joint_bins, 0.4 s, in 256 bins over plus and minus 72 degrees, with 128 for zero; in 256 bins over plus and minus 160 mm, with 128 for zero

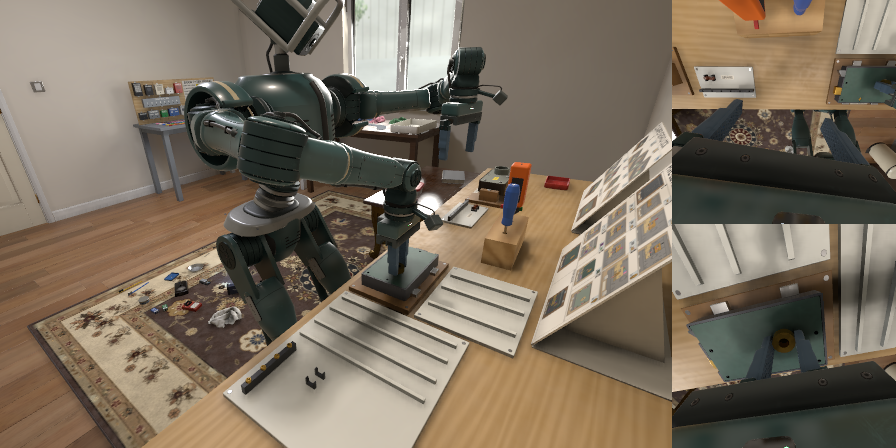R joints 93 23 -110 107 -93 71 -97, 395 -55 47, 0 0 -100, 1 -100 0, 30. L joints 89 55 -68 113 -81 110 -132, 401 237 246, -1 0 -100, -22 -98 0, 110. Torso joints 379. Base. Camera 699 -649 454, -57 71 -42, 79 61 -3

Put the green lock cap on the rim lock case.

128 128 128 128 129 128 127 104 128 128 128 128 128 128 128 255 128 128 128 128
